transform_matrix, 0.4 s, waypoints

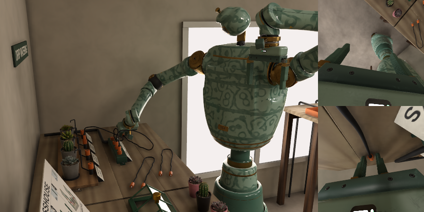R 338 -567 16, -15 -70 -70, 98 -21 0, 25. L 330 309 431, 0 0 -100, 1 -100 0, 110. Base. Camera 1240 855 613, -62 -75 -25, -77 64 -1
right matrix: 0.147 0.978 -0.146 0.338 0.687 -0.207 -0.697 -0.567 -0.712 0.002 -0.702 0.016; gripper: 0.025
left matrix: 1.000 0.007 -0.002 0.330 0.007 -1.000 -0.001 0.309 -0.002 0.001 -1.000 0.431; gripper: 0.110
base: 0.000 0.000 0.000

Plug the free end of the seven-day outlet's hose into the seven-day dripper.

right matrix: 0.147 0.979 -0.144 0.337 0.687 -0.205 -0.697 -0.567 -0.712 0.004 -0.702 0.016; gripper: 0.001
